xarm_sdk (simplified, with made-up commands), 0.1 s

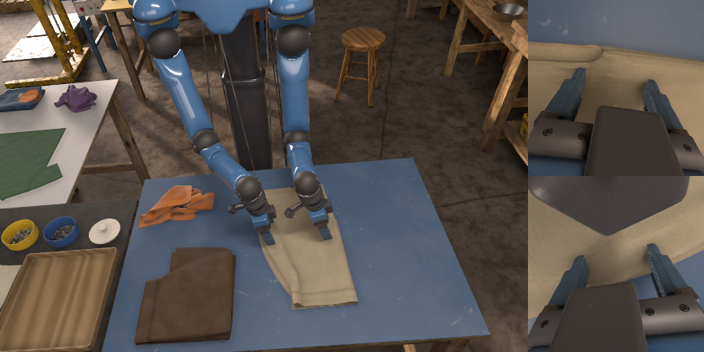R 489 145 845, -3 21 -98, 99 14 0, 78. L 463 329 847, -3 28 -96, 99 14 1, 77. Base. Camera 1267 293 1911, -69 -13 -71, -10 99 -8
right.set_servo_cartesian([489.3, 144.5, 845.0, 179.9, -12.1, 97.8])
right.set_gripper_position(706)
left.set_servo_cartesian([463.1, 329.5, 846.7, 179.4, -16.2, 98.2])
left.set_gripper_position(693)
base.move(0.0, 0.0, 0.0)

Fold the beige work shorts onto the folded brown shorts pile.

right.set_servo_cartesian([489.4, 144.5, 843.0, 179.9, -12.1, 97.8])
left.set_servo_cartesian([463.1, 330.7, 843.1, 179.4, -16.2, 98.2])
base.move(0.0, -0.1, 0.0)
